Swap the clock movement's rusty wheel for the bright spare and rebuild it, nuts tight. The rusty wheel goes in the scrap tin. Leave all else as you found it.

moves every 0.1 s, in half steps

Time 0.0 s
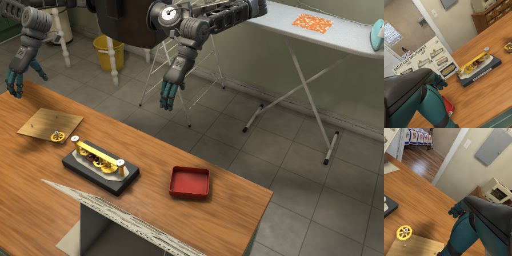C542 R365669487500600500449500414096t515488623i521606624m504606625r487607622e319634578 L488663471499600500551501586096t515512623i521394624m504394625r487393622e561620560

hold
R500496500 L500496500
R500486500e500486500 L500486500e500486500
R500472500e500470500 L500472500e500470500
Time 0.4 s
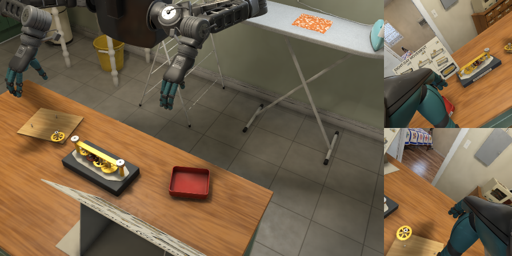C542 R365667487500600500449500414096t515488623i521606624m504606625r487607622e320633578 L488661471499600500551501586096t515512623i521394624m504394625r487393622e561619560

R500458500e500458500 L500458498e500458500
R500448500e500454500 L500448500e500458500
R500448500e500454500 L500448500e500458498
R500450500e500452500 L500450500e500456500
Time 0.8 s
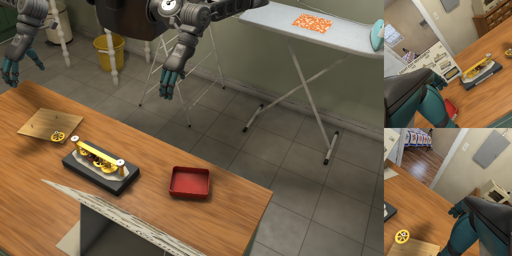C542 R365657487500600500449500414096t515488623i521606624m504606625r487607622e320624578 L488651471499600500551501586096t515512623i521394624m504394625r487393622e561611560

R500456500e500456500 L500456500e500456500
R500456500e500456500 L500458500e500456500
R500458500e500458500 L500458500e500456500
R500458500e500456500 L500458500e500456500
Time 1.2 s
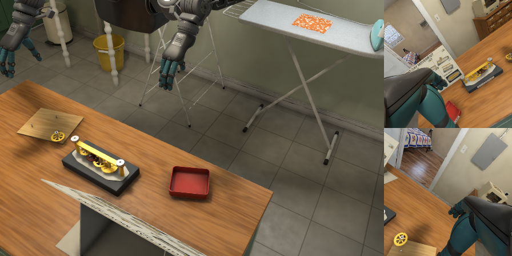C542 R365648487500600500449500414096t515488623i521606624m504606625r487607622e320615578 L488642471499600500551501586096t515512623i521394624m504394625r487393622e561602560

R500458500e500456500 L500456500e500456500
R500458500e500456500 L500458500e500456500
R500458500e500458500 L500458500e500456500
R500458500e500458500 L500458500e500456500
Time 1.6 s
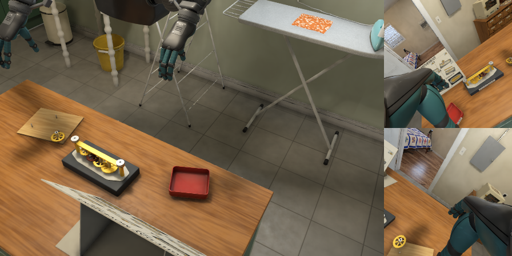C542 R365639487500600500449500414096t515488623i521606624m504606625r487607622e320606578 L488633471499600500551501586096t515512623i521394624m504394625r487393622e561592560

R500462500e500458500 L500462500e500456500
R500474500e498466500 L500474500e500462502
R500488500 Le500478502
hold
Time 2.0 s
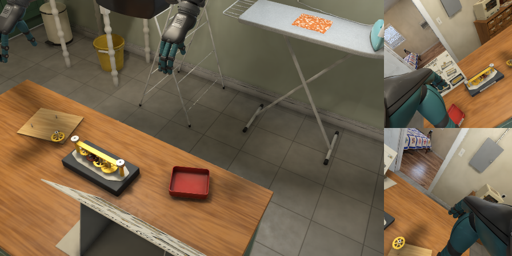C542 R365635487500600500449500414096t515488623i521606624m504606625r487607622e319599578 L488629471499600500551501586096t515512623i521394624m504394625r487393622e561585560

hold
L500496500
hold
hold
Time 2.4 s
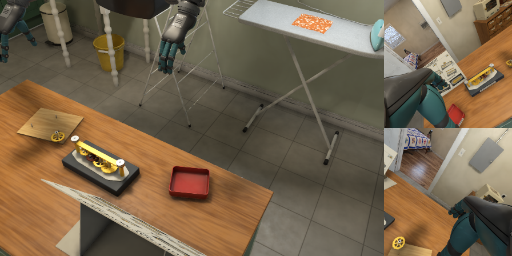C542 R365635487500600500449500414096t515488623i521606624m504606625r487607622e320599578 L488629471499600500551501586096t515512623i521394624m504394625r487393622e561585560

B500506506
B500516516
B500529529
B501541540
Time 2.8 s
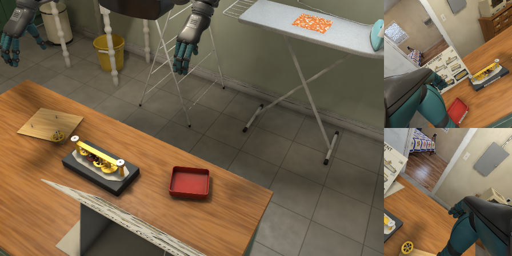C542 R379635480500600500454500411096t515488623i521606624m504606625r487607622e326599571 L502629471499600500546501589096t515512623i521394624m504394625r487393622e568585563

B503551549
B505559557
B507565562
B510567565
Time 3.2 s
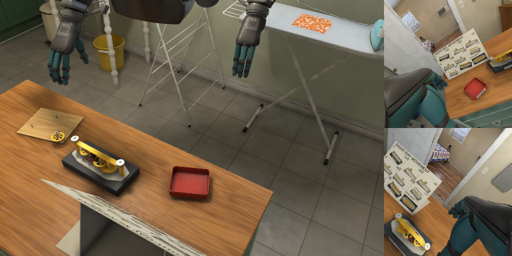C542 R422635458500600501470501405096t515488623i521606624m504606625r487607622e354599541 L546629470499600499530501595096t515512623i521394624m504394625r487393622e594585571

R500500500 B514567566
B517564564
B518559560
B518551553
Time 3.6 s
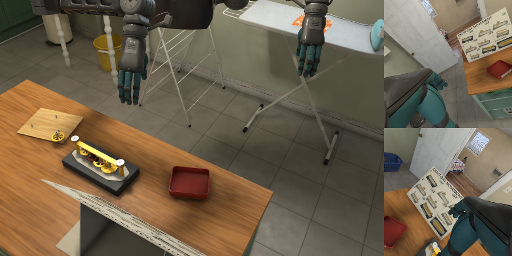C542 R471635439500600500487500401096t515488623i521606624m504606625r487607622e389599509 L591628473499600499513501599096t515512623i521394624m504394625r487393622e620585582

B517542545
B514532534
B510521523
B505509511
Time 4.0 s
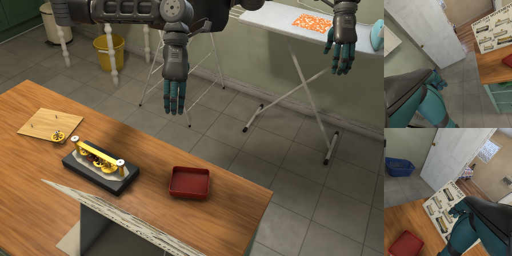C542 R496635432500600500496500400096t515488623i521606624m504606625r487607622e411599491 L612628476500600499504501600096t515512623i521394624m504394625r487393622e633585588

hold
hold
hold
hold
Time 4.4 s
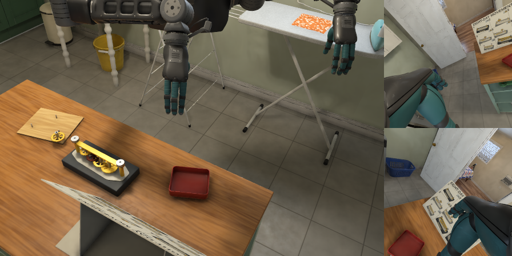C542 R495635432500600500496500400096t515488623i521606624m504606625r487607622e412599491 L611629476500600499504501600096t515512623i521394624m504394625r487393622e633585589

hold
hold
hold
Ri501500500r500495501
Rm501500500r500472499
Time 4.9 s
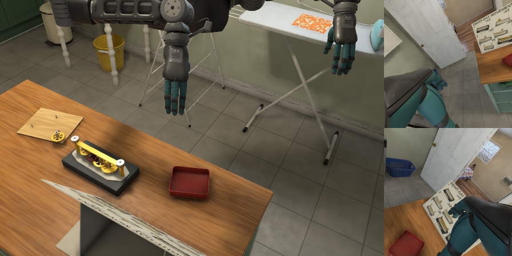C542 R495635432500600500496500400096t515488623i522605624m504606625r487603622e412599491 L611629476500600499504501600096t515512623i521394624m504394625r487393622e633585589

Ri502500500m502500500r501440477
Rr502443452
Rr506470453
Rr502494470
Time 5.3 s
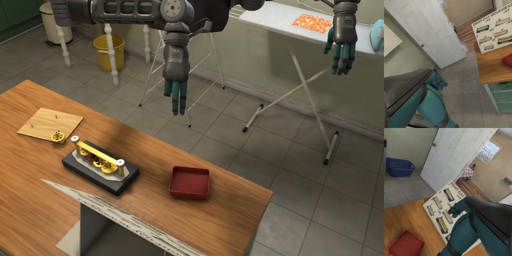C542 R495635432500600500496500400096t515488623i523606624m506606625r490540574e412599491 L611629476500600499504501600096t515512623i521394624m504394625r487393622e633585589

hold
Rr500500495
R494504499500510500500t500509501i500488501m500491500
R480516498500532500500t500512501i500485501m500488500
